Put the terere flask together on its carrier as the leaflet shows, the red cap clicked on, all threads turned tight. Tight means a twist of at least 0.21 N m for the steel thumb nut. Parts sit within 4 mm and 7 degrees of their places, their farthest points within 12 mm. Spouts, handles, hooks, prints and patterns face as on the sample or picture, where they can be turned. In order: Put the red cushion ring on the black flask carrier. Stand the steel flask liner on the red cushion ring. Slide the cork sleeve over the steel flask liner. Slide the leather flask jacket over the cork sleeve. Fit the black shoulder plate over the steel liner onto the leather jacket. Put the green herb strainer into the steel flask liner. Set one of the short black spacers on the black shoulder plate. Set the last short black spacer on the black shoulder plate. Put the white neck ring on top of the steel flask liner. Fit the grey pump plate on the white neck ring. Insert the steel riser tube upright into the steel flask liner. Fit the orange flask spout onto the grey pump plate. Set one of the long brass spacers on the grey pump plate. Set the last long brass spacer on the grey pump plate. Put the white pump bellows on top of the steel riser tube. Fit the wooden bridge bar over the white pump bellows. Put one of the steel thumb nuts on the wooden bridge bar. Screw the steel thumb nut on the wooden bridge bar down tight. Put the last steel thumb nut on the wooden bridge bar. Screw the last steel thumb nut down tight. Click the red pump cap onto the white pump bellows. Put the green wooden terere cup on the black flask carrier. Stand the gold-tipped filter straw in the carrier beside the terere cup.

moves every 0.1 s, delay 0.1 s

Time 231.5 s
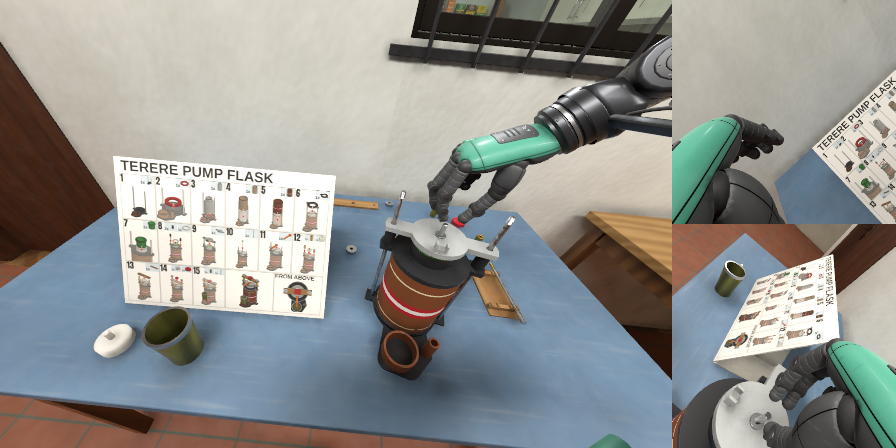C540 R549548318492600504402492516018t515531625i524563625m506563625r490540566l478539559e626531254 L386501278510594534472535410096t515512623i521394624m504394625r487393622l472396602e376538203 E481527

R500495500
hold
hold
R501500511500497500500t500495500i500505500m500505500
R503500524500494499500t500489500i500511500m500510500
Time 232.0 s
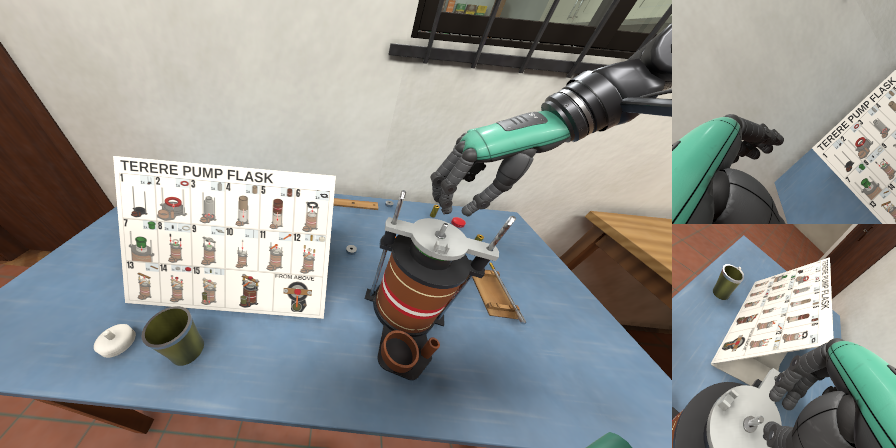C540 R549546318493600504402492516018t515531625i524563625m506563625r490540566l478539559e626531256 L386501278510594533472535410096t515512623i521394624m504394625r487393622l472396602e376538203 E481527

R506500541499491499500t500485500i500514500m500514500
R508501553499488499500
R509504560500486498500
R508510558500484498500
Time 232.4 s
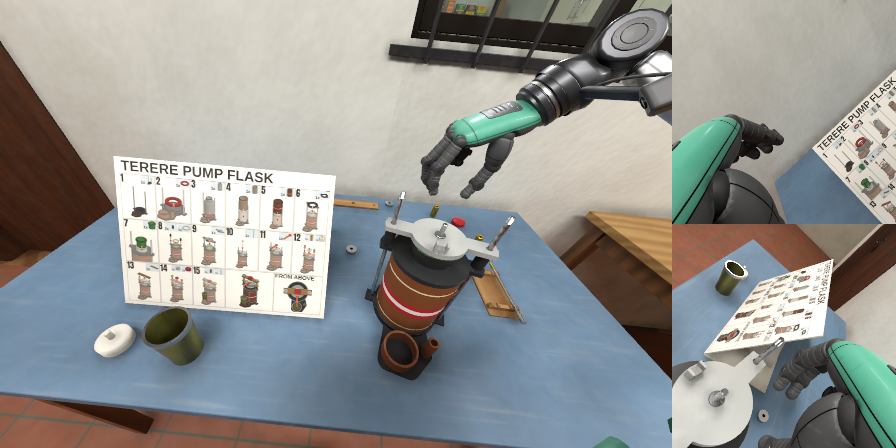C540 R552546334493600502400493504045t515517625i524577625m506577625r490540566l478539559e620534272 L386501278510594534472535410096t515512623i521394624m504394625r487393622l472396602e376538203 E481527

R505529541500484498500e473508536
R502550522500484497500e485508518
R502561508501484497500
R501563501501485498500
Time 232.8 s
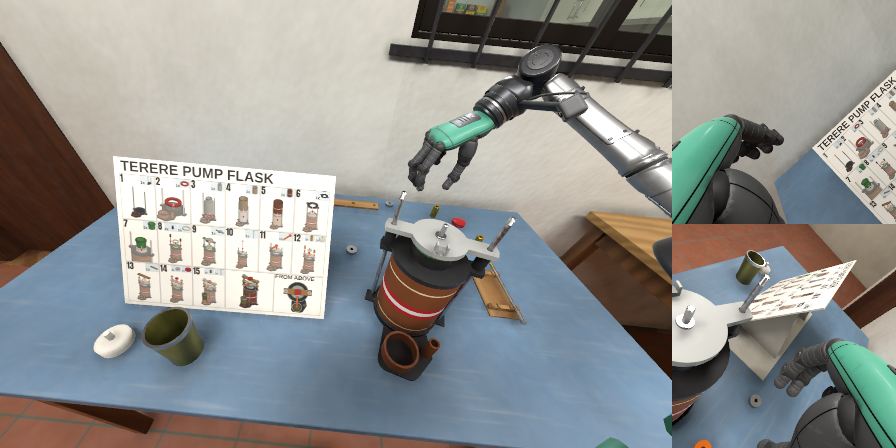C540 R554558351496600500402496481049t515515625i524578625m506579625r490540566l478539559e609537288 L386501278510594534472535410096t515512623i521394624m504394625r487393622l472396602e376538202 E481527

R500563500501485498500
R500563500500485498500
R500562500500487498500
R500558499500489498500e491513506
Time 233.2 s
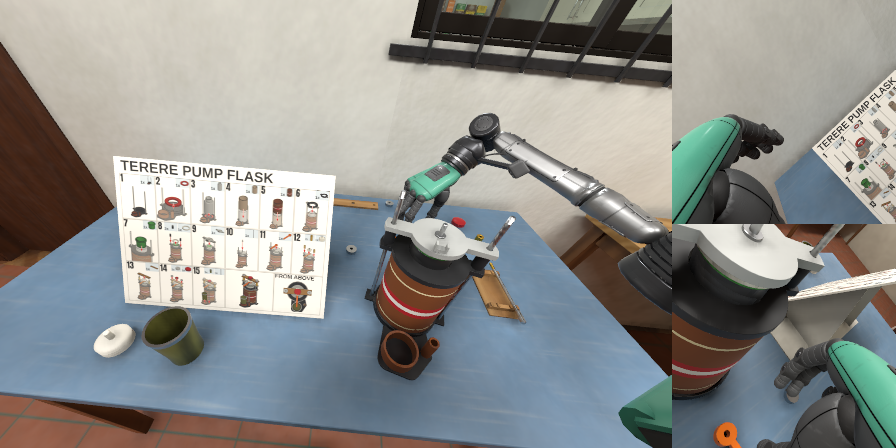C540 R554584352498600499409498459049t515515625i524578625m506579625r490540566l478539559e607544290 L386501278510594534472535410096t515512623i521394624m504394625r487393622l472396602e376538203 E481527

R500545499500493499500
R500530499501496500500
R500516499
hold
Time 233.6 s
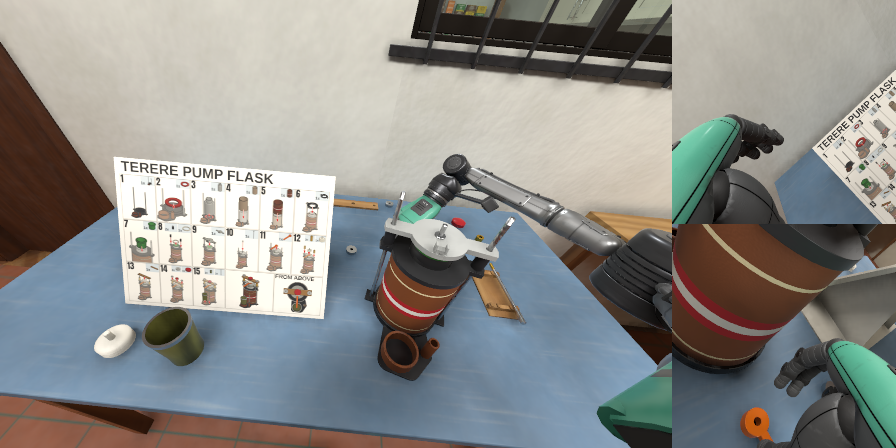C540 R554604352500600499414499449049t515515625i524578625m506579625r490540566l478539559e604550292 L386502278510594534472535410096t515512623i521394624m504394625r487393622l472396602e376538202 E481527

hold
R500499500
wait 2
R500509500
R500518500
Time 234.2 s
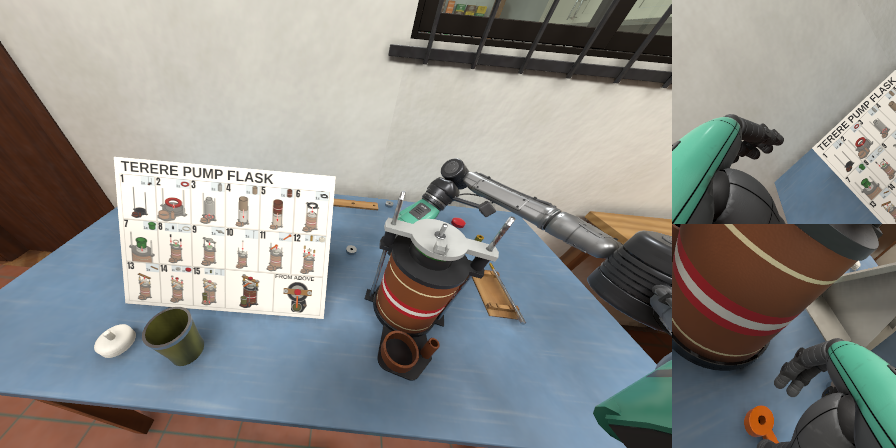C540 R554606352500600500414500449049t515515625i524578625m506579625r490540566l478539559e604550292 L386502278510594534472535410096t515512623i521394624m504394625r487393622l472396602e376538202 E481527

R501522499
R501518500
R500510500
hold
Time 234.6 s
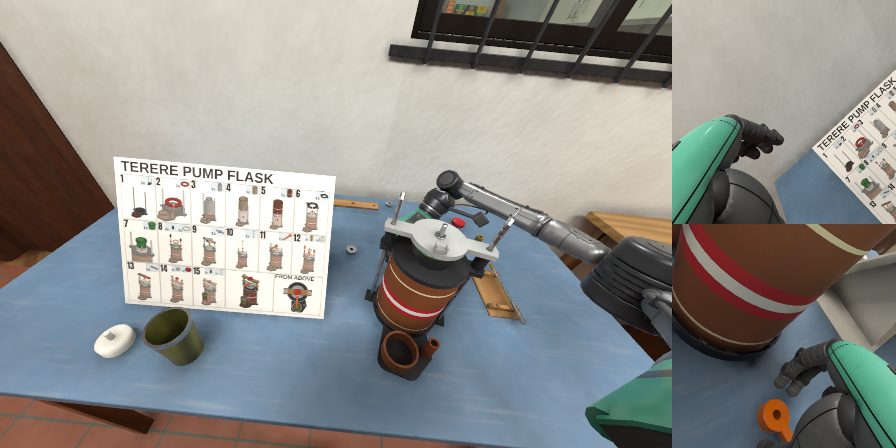C540 R554614352500600499414499449049t515515625i524578625m506579625r490540566l478539559e602553292 L386502278510594533472535410096t515512623i521394624m504394625r487393622l472396602e376538202 E481527

R500500499
hold
Rt500505500i500497500m500497500
Rt500508500i500495500m500495500
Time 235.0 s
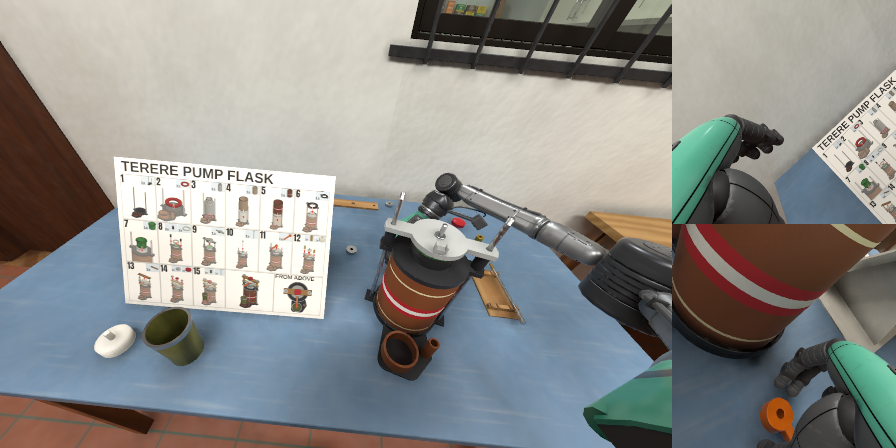C540 R554615352500600500414500449049t515515625i524578625m506579625r490540566l478539559e602553292 L386502278510594534472535410096t515512623i521394624m504394625r487393622l472396602e376538203 E481527

Rm500495500
Rt500506500i500495500m500495500
Rt500505500i500495500m500495500
Rt500505500i500495500m500495500
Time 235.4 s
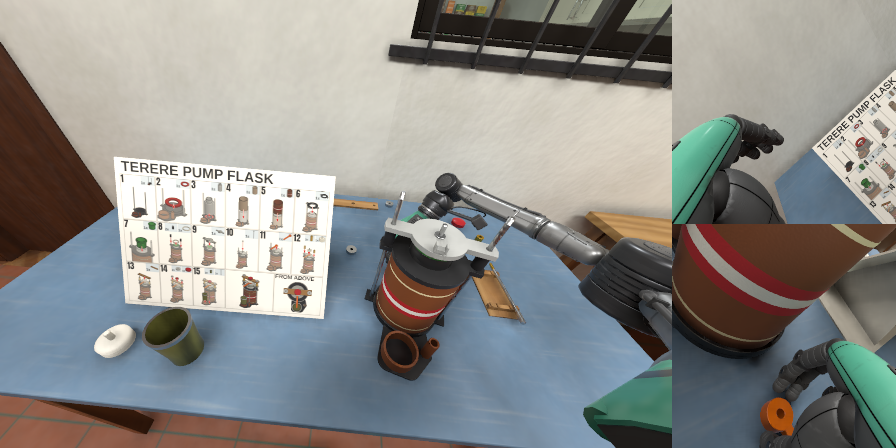C540 R554615352500600500414500449035t515523625i524573625m506573625r490540566l478539559e602553292 L386502278510594533472535410096t515512623i521394624m504394625r487393622l472396602e376538202 E481527

Rt500505500i500495500m500495500
Rt500505499i500495500m500495500
Rt500503500i500495500m500498500
Rt500500499i500495500m500501500
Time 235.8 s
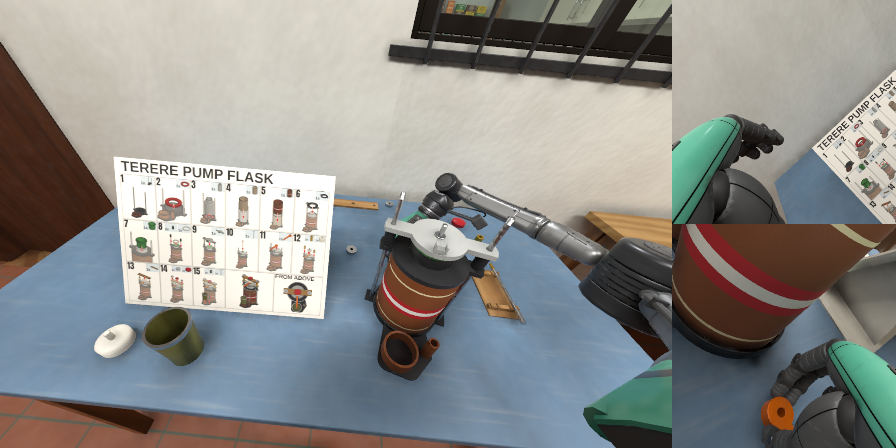C540 R554614352500600500414500449024t515528625i524566625m506567626r490540566l478539559e602553292 L386502278510594533472535410096t515512623i521394624m504394625r487393622l472396602e376538202 E481527

Rt500505499i500499500m500497499
Rt501512497i499497499m500494498r500500498l501500498
Rt501514496i499496498m500493498r500500497
Ri499495498l501500497
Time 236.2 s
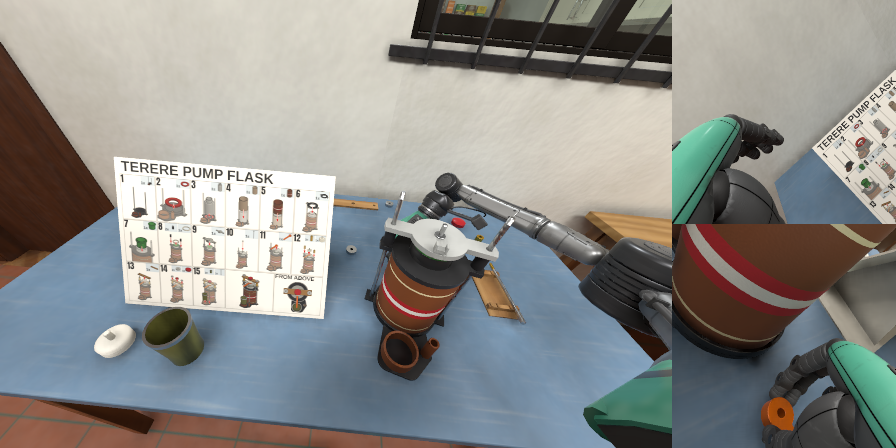C540 R554614352500600500414500449022t515529625i524565626m507567625r490540565l479539559e602553292 L386502278510594533472535410096t515512623i521394624m504394625r487393622l472396602e376538202 E481527

R500498500t501513497i499494499m499493498r500500497
R500490500i499494499r500500497l501500498
R500481500i499493498m499492497r500500497l500500498
R500476500t501513496m500492497r500500497l500500498
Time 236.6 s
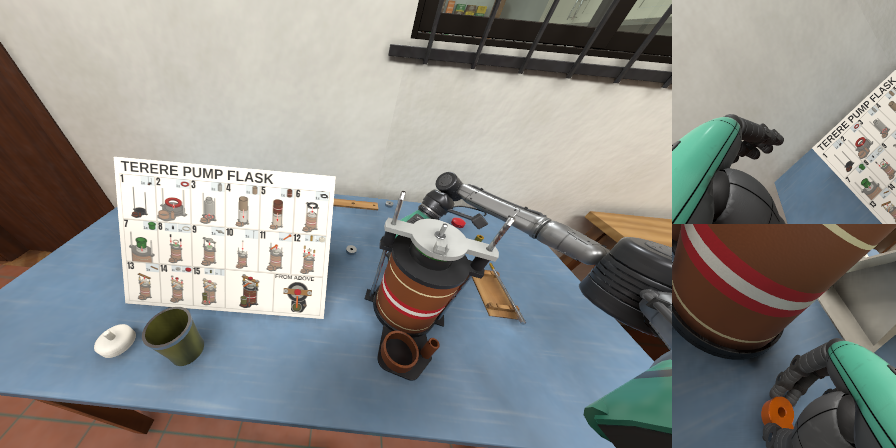C540 R554613352500600500414500449021t515530624i524565626m506567626r490540561l479539556e603552292 L386502278510594533472535410096t515512623i521394624m504394625r487393622l472396602e376538202 E481527

R500477500t501514496l500500498
R501485500r500501497l500501498
Rl500501498
Rt501515495
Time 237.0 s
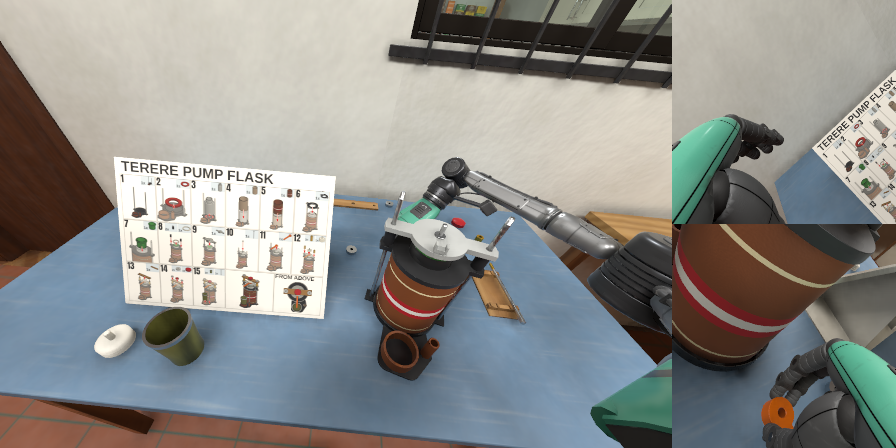C540 R554605352500600500414500449021t515529624i524564625m506566625r491540558l479540553e604550292 L386502278510594534472535410096t515512623i521394624m504394625r487393622l472396602e376538203 E481527

Rm500492497r499501499l500501499
Rt501516495i499493498 B500499500
Rm500491497r499502499l500501499 B497493500
B493482500
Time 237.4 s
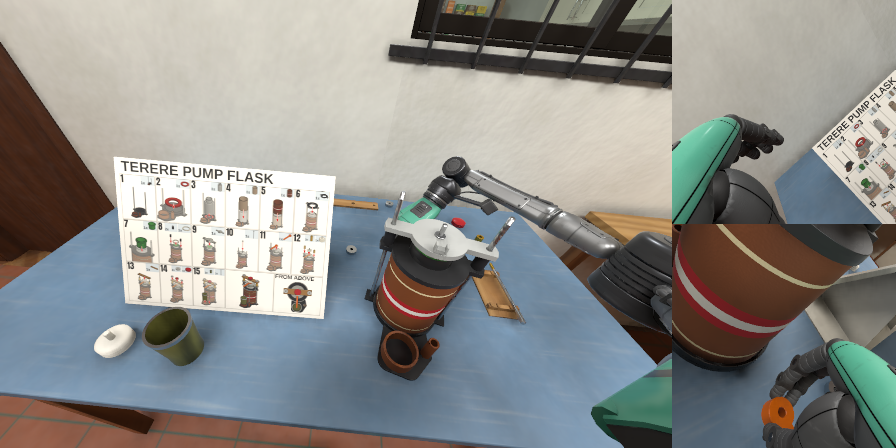C540 R555604352500600500414500449021t515530624i524564625m506566625r490541556l478541551e604550292 L386502278510594533472535410096t515512623i521394624m504394625r487393622l472396602e376538202 E481527

B488470500
R504500499t501517495i499492498 B485462500
B484459500
B485461500
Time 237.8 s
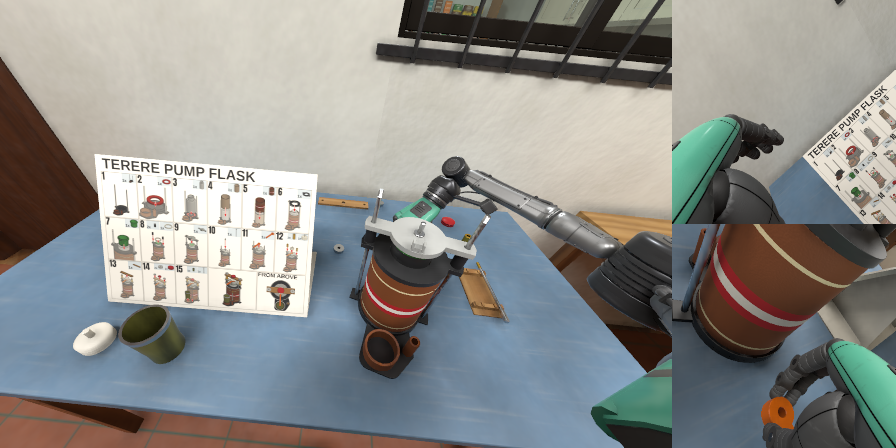C540 R554604352500600500414500449021t515530624i524564625m507566625r490543556l478542551e604550291 L386502278510594533472535410096t515512623i521394624m504394625r487393622l472396602e376538202 E481527

B488468500
R498499500500500499500 B492479500
hold
R497499500
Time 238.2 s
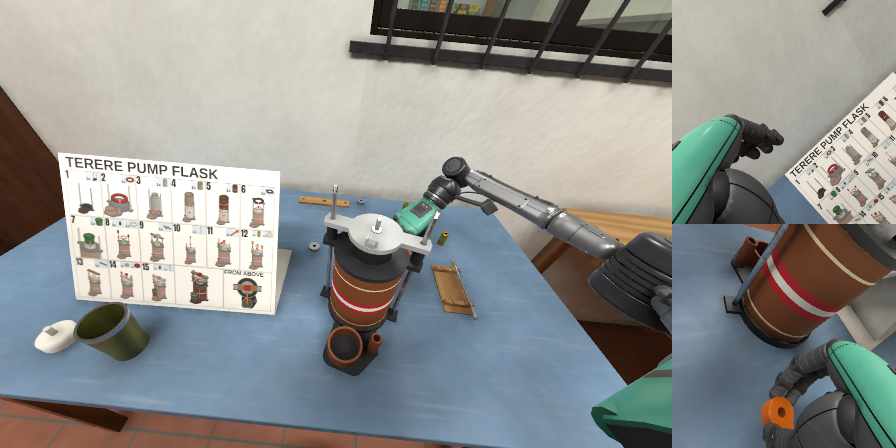C540 R554605352500600500414499449021t515530624i524564625m507566625r490543556l478541551e603550291 L386501278510594534472535410096t515512623i521394624m504394625r487393622l472396602e375538203 E481527

hold
hold
hold
hold
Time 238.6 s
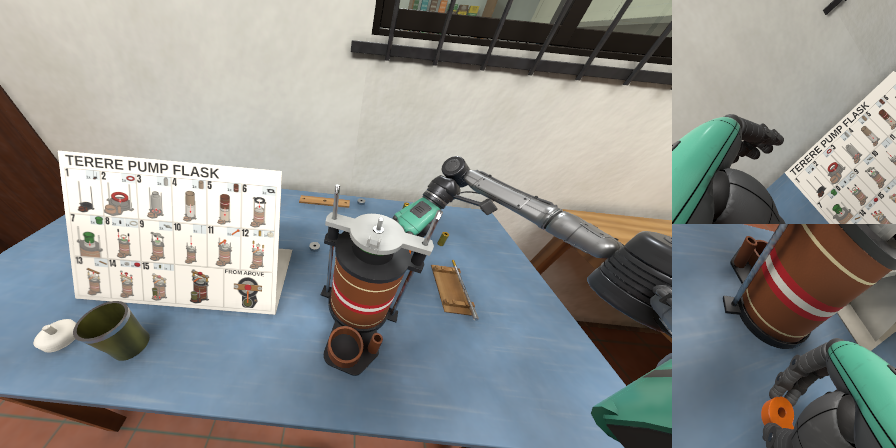C540 R555604352501600500414500449021t515530624i524564625m507566625r490543556l478541551e604550292 L386502278510594533473535410096t515512623i521394624m504394625r487393622l472396602e377538202 E481527

hold
hold
hold
hold
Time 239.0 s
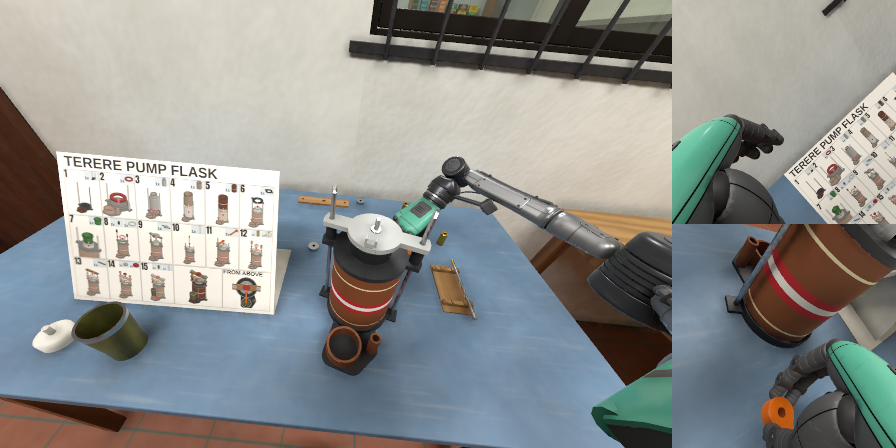C540 R554604352500600500414500449021t515530624i524564625m507566625r490543556l478541551e604550292 L386502278510594533472535410096t515512623i521394624m504394625r487393622l472396602e376538202 E481527

R501498500500501500500
R500492500500506500500
R500483500500512500500
R500471500500520500500
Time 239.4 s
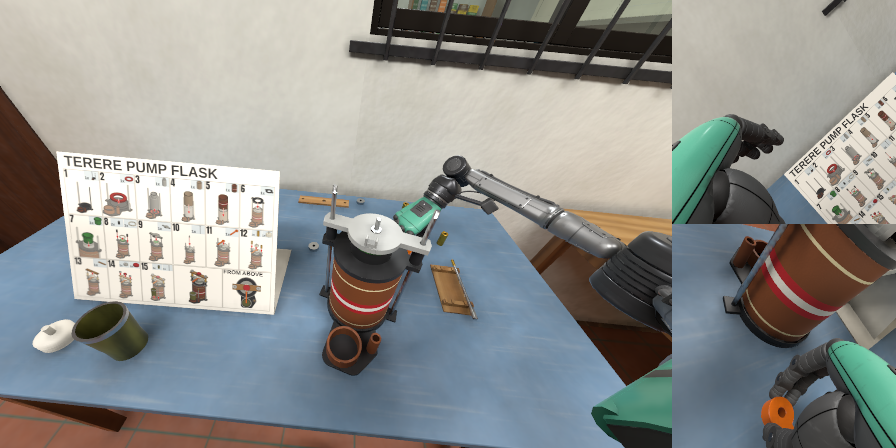C540 R554603352500600499412500452021t515530624i524564625m507566625r490543556l478541551e604550291 L386502278510594533472535410096t515512623i521394624m504394625r487393622l472396602e376538202 E481527

R501461499501527500500
R501456499501532501500
R501454499500533501500
R500454500500534501500
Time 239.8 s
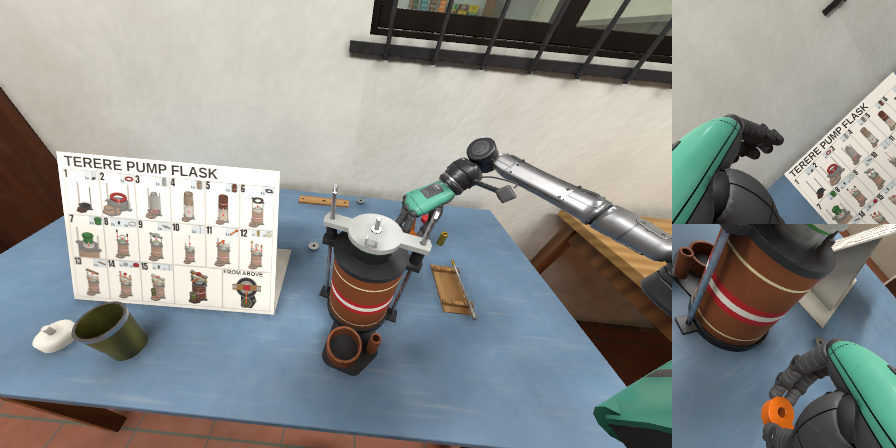C540 R555589352501600500401501486021t515530624i524564625m507566625r490543556l478541551e612544283 L386502278510594533472535410096t515512623i521394624m504394625r487393622l472396602e376538202 E481527

R500454500500534500500
R500454500500534500500
R501454500500533500500
R501454500500533501500
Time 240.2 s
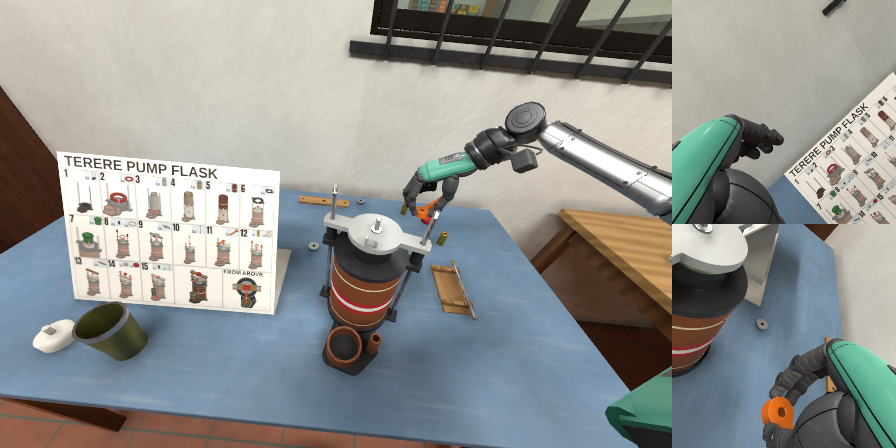C540 R555569352501600500406501535021t515530624i524564625m507566625r490543556l478541551e618537275 L386502278510594533472535410096t515512623i521394624m504394625r487393622l472396602e376538202 E481527

R500454499500534501500
R500454499500534500500
R500454499500534500500
R499455499500534500500e491495517
